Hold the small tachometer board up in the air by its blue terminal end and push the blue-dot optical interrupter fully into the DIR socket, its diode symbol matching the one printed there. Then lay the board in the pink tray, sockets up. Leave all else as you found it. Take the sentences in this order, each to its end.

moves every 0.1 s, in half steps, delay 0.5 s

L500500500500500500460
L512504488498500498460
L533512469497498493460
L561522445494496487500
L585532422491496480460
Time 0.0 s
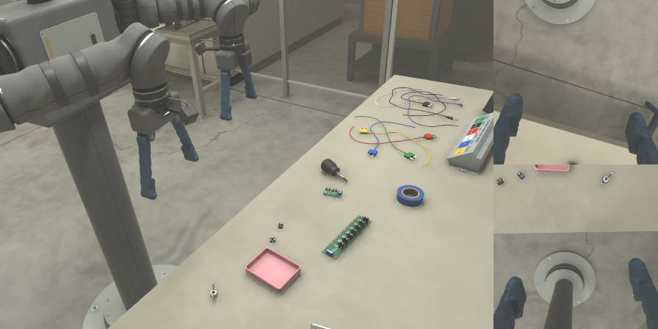C535 R449622420500600500451500413124e375564382 L481629508500600500549500587124e488574591

L601538408490496476460e504548432
L609544399488496476460
L615546396488494474460
L615550396486494474460
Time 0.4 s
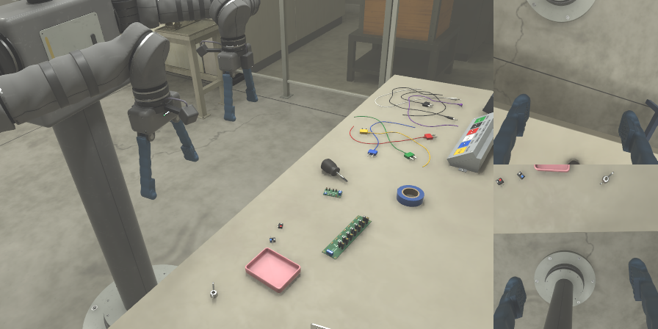C535 R449622420500600500451500413124e375564382 L483629506501600499549500587108e488575589

L615552396486494472465
L615554398486494472500
L615558398484494471500
L615562400484494471500
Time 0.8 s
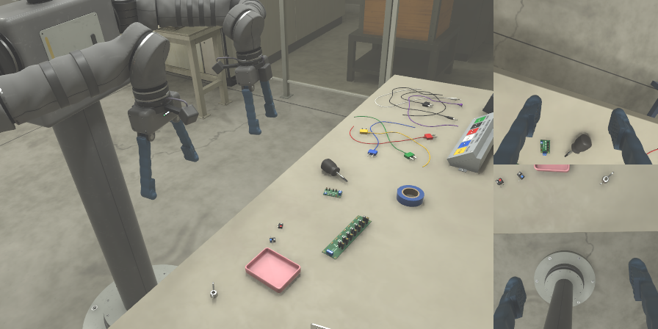C535 R449622420500600500451500413124e375564382 L497635494511599495547499588083e489581579

L610566406484496473500
L603568413486496474500
L588570429488496476500
L569568446489496478500
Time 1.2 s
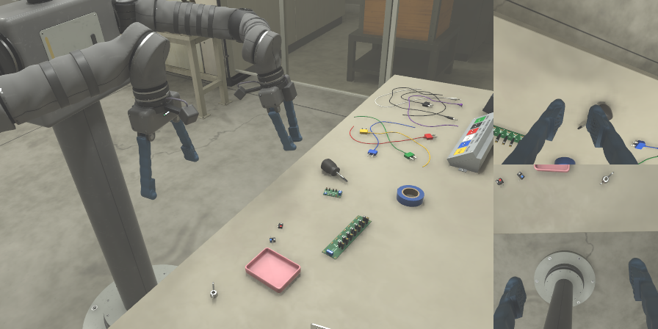C535 R449622420500600500451500413124e375564382 L515643478524597490544498590028e488589566

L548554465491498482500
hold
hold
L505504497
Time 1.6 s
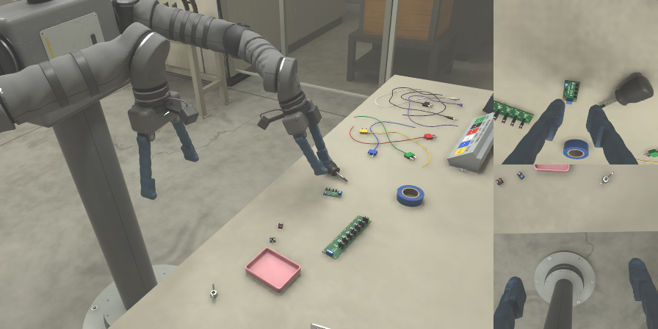C535 R449622420500600500451500413124e375564382 L535654461538591484541499591028e484596553

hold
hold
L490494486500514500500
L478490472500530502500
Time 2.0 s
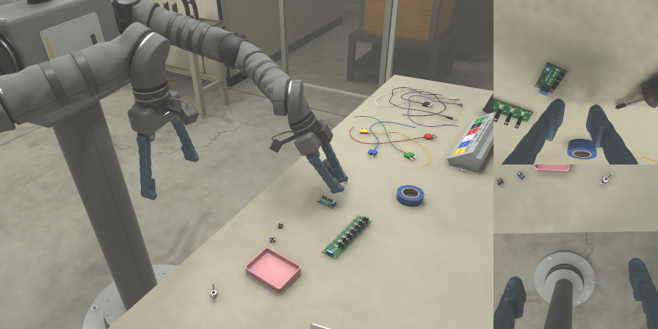C535 R449622420500600500451500413124e375564382 L542662456545587481539499592028e481601545

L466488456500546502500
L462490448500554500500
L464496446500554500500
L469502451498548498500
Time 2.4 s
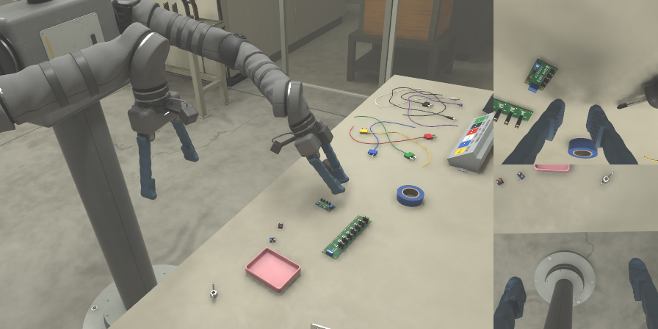C535 R449622420500600500451500413124e375564382 L542663455546587480539500592028e481601545

L481504467498534500500
hold
hold
hold
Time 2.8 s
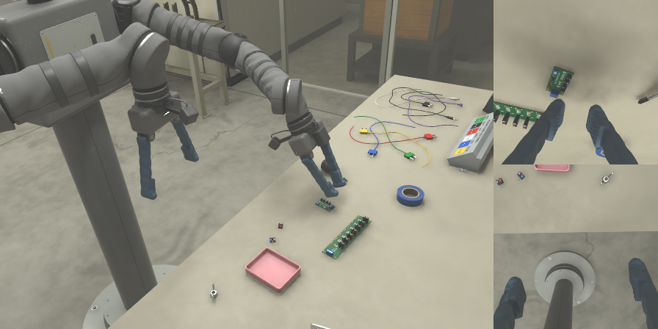C535 R449622420500600500451500413124e375564382 L539661450541587472557500582028e481601546

hold
hold
L502508498500500500492
L503514494
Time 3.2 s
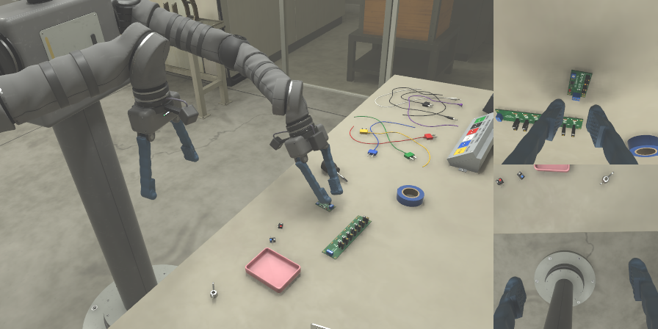C535 R449622420500600500451500413124e375564382 L535662444534587463573500568028e480602545

L505520491
L507522491
L509522491
L507520491
L507518491
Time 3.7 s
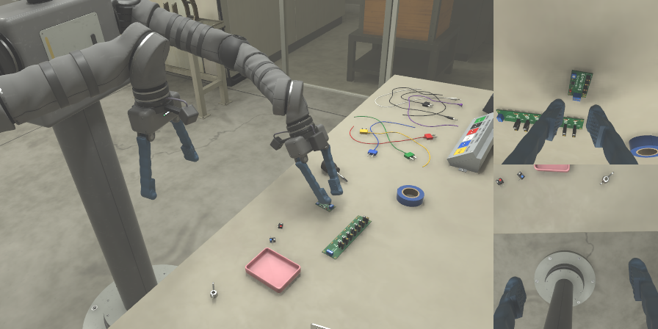C535 R449622420500600500451500413124e375564382 L535662443534586463574500568028e480602545

L507514495
hold
L502504498
hold
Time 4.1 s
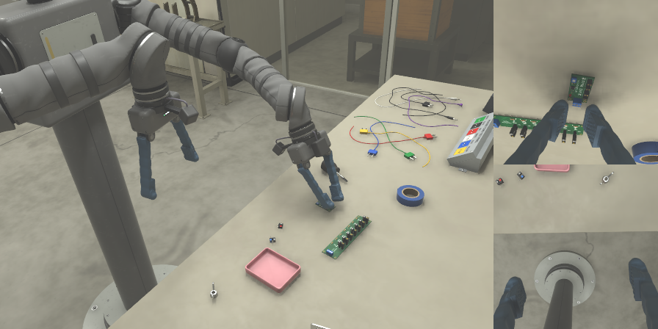C535 R449622420500600500451500413124e375564382 L536666442534587463574500568020e479603542

hold
L500500500500500500488
hold
hold
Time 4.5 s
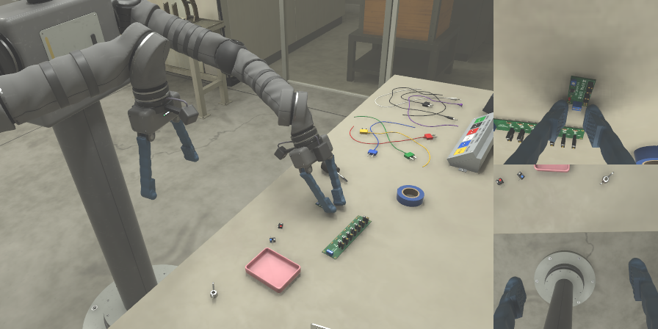C535 R449622420500600500451500413124e375564382 L537668441534587463574500568020e478604540

hold
hold
hold
L500500500500500500497
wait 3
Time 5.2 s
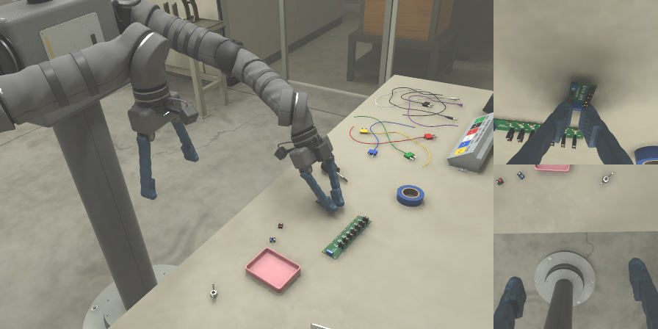C535 R449622420500600500451500413124e375564382 L537668441534587463574500568010e478604540

L484486500500510500500
L466472499498522500500
L431466499494542501500e521500562
L401472501492560501500
L374482501488572500500
L362490501486578498500
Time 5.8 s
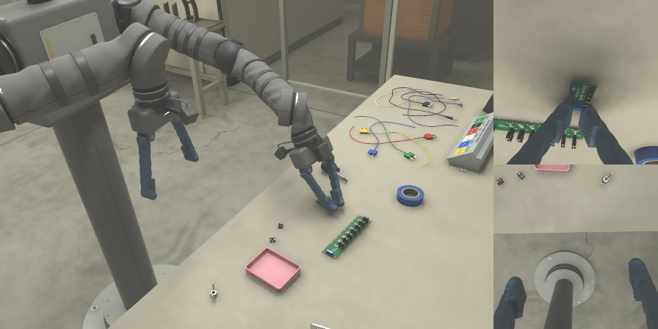C535 R449622420500600500451500413124e375564382 L537668441534587463574500568009e478604540

L364498501482576497500
L372506502480570497500
L394514502480560497500
L419518502484546496500
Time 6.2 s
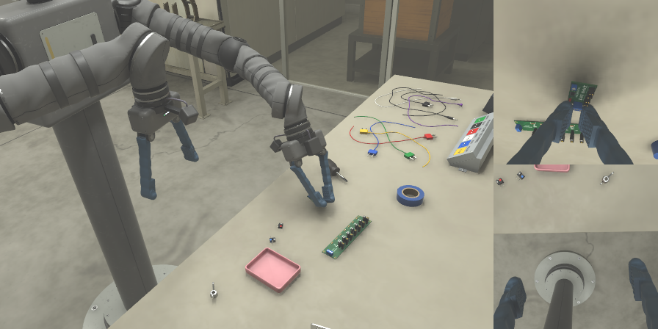C535 R449622420500600500451500413124e374564382 L529663441527586456584501554009e481604547

L451516501488530498500
L474510498494516499500
hold
hold
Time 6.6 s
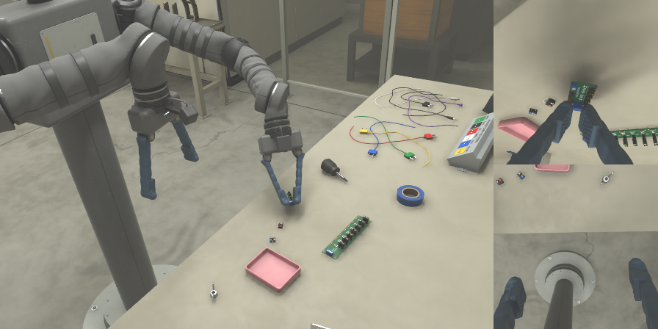C535 R449622420500600500451500413124e374564382 L508662441508581442599502516009e481609559

hold
hold
L500504502
L500510500
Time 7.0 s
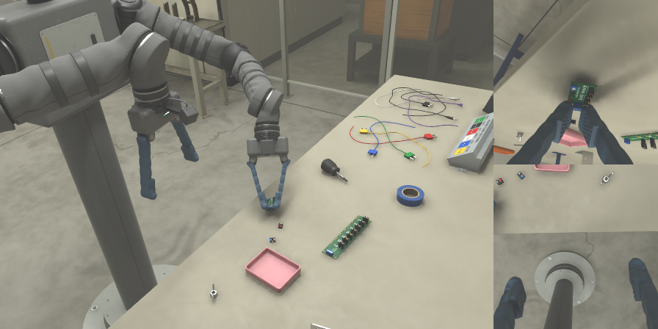C535 R449622420500600500451500413124e374564382 L497665441497577436600500495009e479614564

L500514500
L500514500500500500513
hold
hold
hold
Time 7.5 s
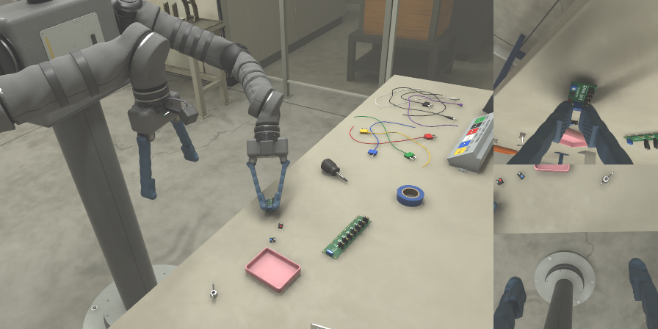C535 R449622420500600500451500413124e375564382 L497665441496576436600501494009e479614564

hold
hold
hold
hold
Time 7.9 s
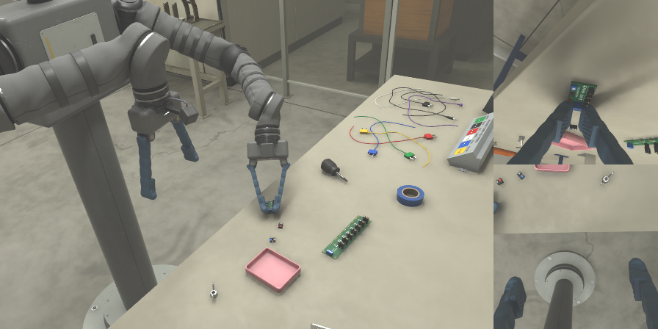C535 R449622420500600500451500413124e375564382 L497667441496577436600501494009e479615564

R513506506500498500460 L501482506497502493500
R526512514500494500460 L500464512494504485500
R543520523500490502460 L501448518487510466500
R556524529500488502500 L501444522482516447500
R567530535500484502460 L498444526481520428500
